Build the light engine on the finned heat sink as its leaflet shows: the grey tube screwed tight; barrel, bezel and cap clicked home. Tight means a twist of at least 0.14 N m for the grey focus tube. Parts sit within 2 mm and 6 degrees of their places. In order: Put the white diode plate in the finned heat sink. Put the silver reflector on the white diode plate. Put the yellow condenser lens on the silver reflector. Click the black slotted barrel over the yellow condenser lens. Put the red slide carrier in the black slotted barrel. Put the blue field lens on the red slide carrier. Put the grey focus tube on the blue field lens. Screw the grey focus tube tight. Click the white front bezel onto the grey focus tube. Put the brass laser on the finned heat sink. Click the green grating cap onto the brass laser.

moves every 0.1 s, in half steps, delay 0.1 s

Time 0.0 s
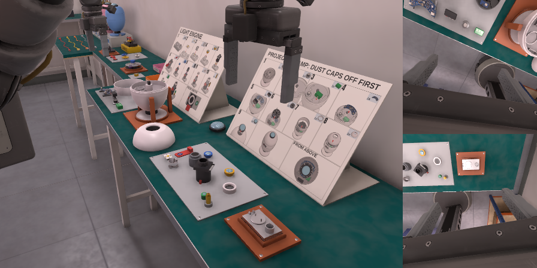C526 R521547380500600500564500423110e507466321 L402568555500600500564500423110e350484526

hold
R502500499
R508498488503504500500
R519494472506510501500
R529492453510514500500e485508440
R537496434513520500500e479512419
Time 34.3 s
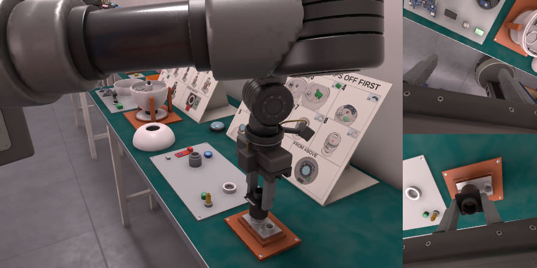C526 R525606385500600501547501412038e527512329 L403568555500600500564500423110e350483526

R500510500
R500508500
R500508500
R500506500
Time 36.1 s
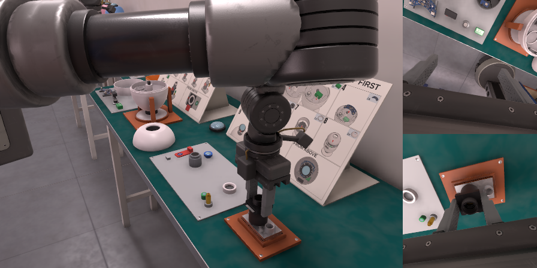C526 R525610385500600501547500412038e527514330 L402568555500600500564500423110e350483526

R500494500
hold
hold
hold
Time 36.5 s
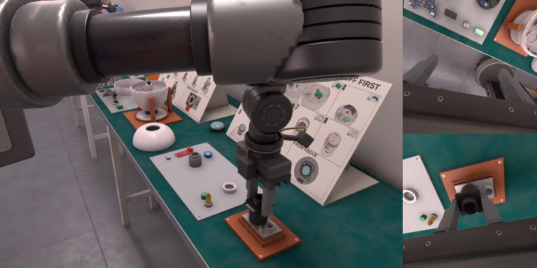C526 R525609385500600501547501412038e527513330 L403568555500600500564500423110e350483526

hold
R500502500
R500506500
hold
hold
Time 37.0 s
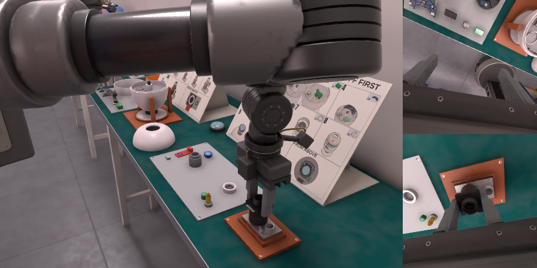C526 R525610385500600501547501412038e527513330 L402568555500600500564500423110e350483526

hold
hold
R500502500500500500510
R500502500500500500508
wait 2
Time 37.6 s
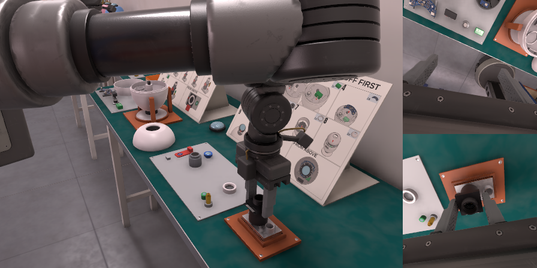C526 R525610385500600501547500412048e527513330 L402568555500600500564500423110e350483526

R499496498
R498476501
R498454507
R485448533
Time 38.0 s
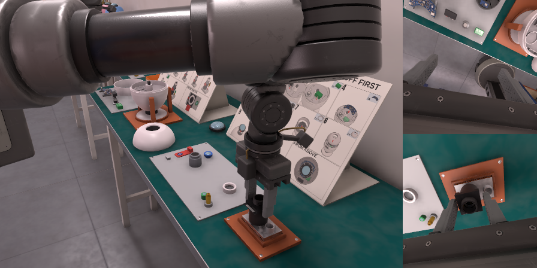C526 R525608385500600501547501412046e527513329 L403568555500600500564500423110e350483526

R470458562500498500500
R457478593
R451494614498498501500e499490617
R447506622498496501500e495530625
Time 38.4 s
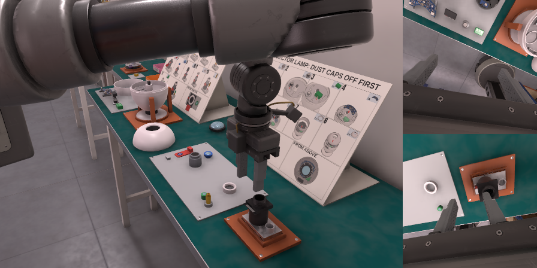C526 R520600396500600501548501412046e527508339 L402568554500600500564500423110e350483526

R446512621500496500500e489580617
R444516619500496500500e481592613 Le500500500
R444516619500496500500e467562622
R444516619500496500500e457526625
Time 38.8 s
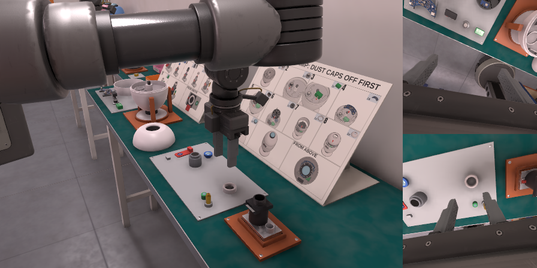C526 R509602421500600500550500414046e524519364 L402568555500600500564500423110e350483526

R443518620500496500500e445496623 Le500500500
R444520622502496499500e436474621
R447522619502496499500e426472619
R454528609502496499500e422490607
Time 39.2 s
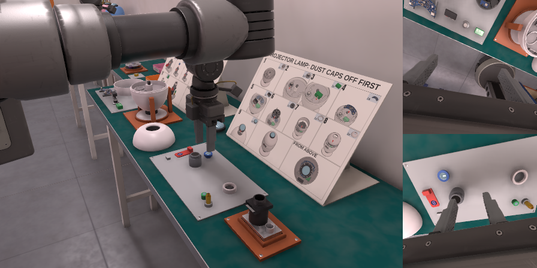C526 R497606445499600500553500415046e513521390 L402568555500600500564500423110e350483526

R461534595
R473540565
R485540535
R497526513
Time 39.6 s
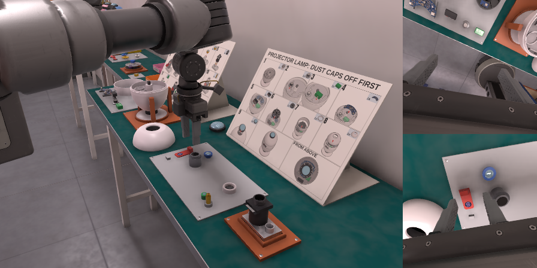C526 R488613465499600500554500416046e497522409 L402568555500600500564500423110e350483526

hold
hold
hold
R500500500
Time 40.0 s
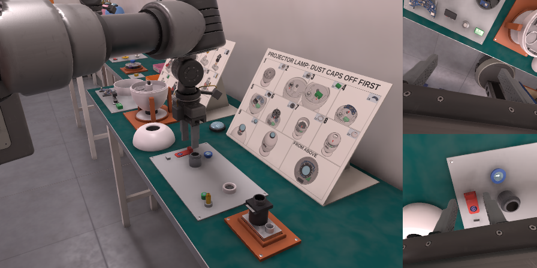C526 R487616466500600500554500416046e495525410 L403568555500600500564500423110e350483526

R500508500500500500483
R502520499
R500526497
R500526497
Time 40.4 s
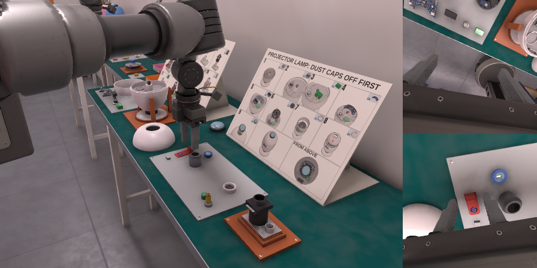C526 R487618466500600500554500416046e495526410 L402568555500600500564500423110e350483526

R500518500
hold
hold
hold
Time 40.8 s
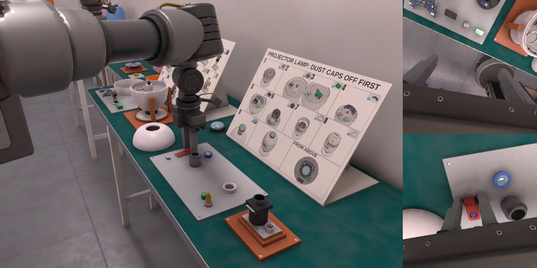C526 R487622466500600500554500416029e494529410 L402568555500600500564500423110e350483526

R500500500500500500471
hold
hold
hold
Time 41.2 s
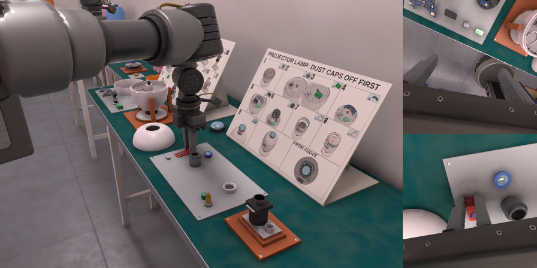C526 R487622466500600500554500416017e494529411 L402568555500600500564500423110e350483526

R500488497500498500500
R502466490500494500500
R508448468500482500500
R515442436500460500500e556440445
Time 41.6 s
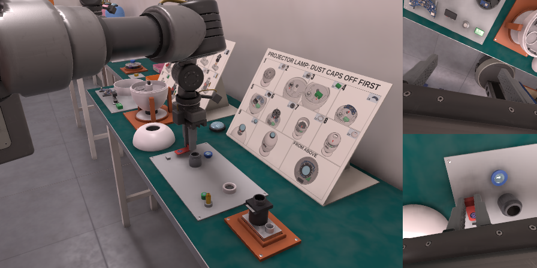C526 R487617465500600500557500418017e495527410 L402568555500600500564500423110e350483526

R520448410500436500500
R523460394498416501500
R523474394498404501500
R522484400497400500500
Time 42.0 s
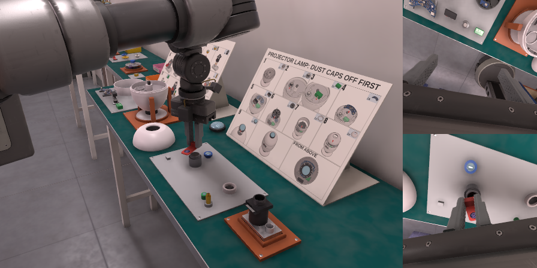C526 R491608450501600501584500446017e508515396 L402568555500600500564500423110e350483526

R520488407497400500500e538464429
R519490412498400501500e530462432
R518492414498400501500e527468432
R518492414500400500500
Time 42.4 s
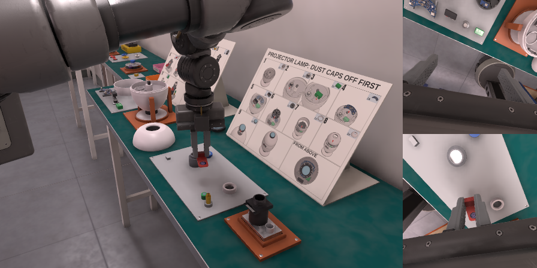C526 R496605428500600500597500523017e517508381 L402568555500600500564500423110e350483526

R518492417500402500500
R519492418499402498500
R519492415497400500500
R518492414497400500500e514478422
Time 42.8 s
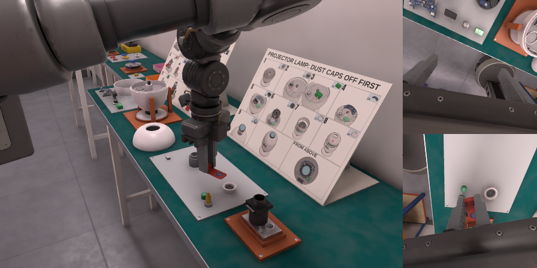C526 R500604411501600501559499581017e522504365 L403568555500600500564500423110e350483526

R520492407498400501500
R521494401500402500500e513506395
R523496397500406500500e510516384
R523502397500414500500
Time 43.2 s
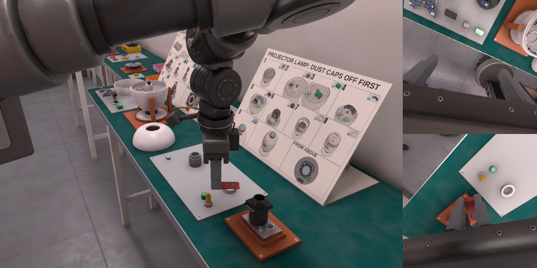C526 R505602392500600500493500600017e525501347 L402568555500600500564500423110e350483526

R519510412499434498500
R514520440499458498500
R508520468497478500500e501524463
R503512487498492501500
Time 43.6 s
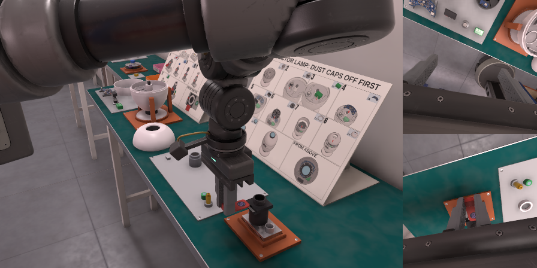C526 R508605376500600500454500589017e526505327 L402568554500600500564500423110e350483526

hold
hold
hold
R503502503502502499500
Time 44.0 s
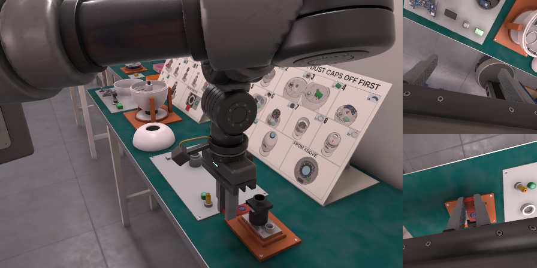C526 R509606375500600500452500588017e526507325 L402568555500600500564500423110e350483526

R507504505502504499500
R509506505
R508504504
R508502504
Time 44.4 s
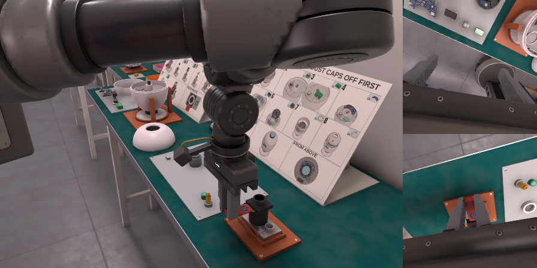C526 R510607376500600500454500589017e526508325 L403568555500600500564500423110e350483526

R509500505
R512500506
R515500509
R519500511
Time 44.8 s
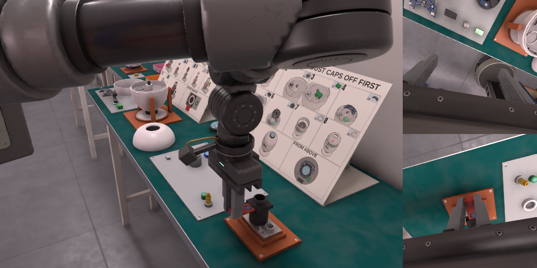C526 R512607377500600500454500589017e526508326 L402568555500600500564500423110e350483526

R519500511
R520500509
R518500509
R513500507
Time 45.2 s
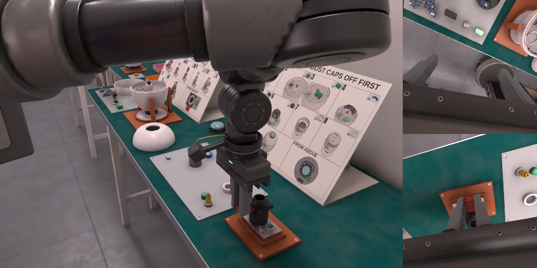C526 R516607380500600500454500589017e526508327 L402568555500600500564500423110e350483526

R509500505
hold
R503498500
hold
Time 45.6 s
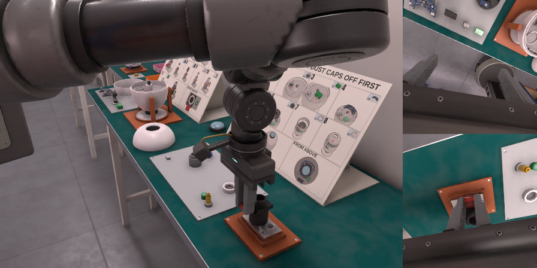C526 R518607381500600500454500589017e526508328 L402568555500600500564500423110e350483526

hold
hold
R500500500500500500520
hold
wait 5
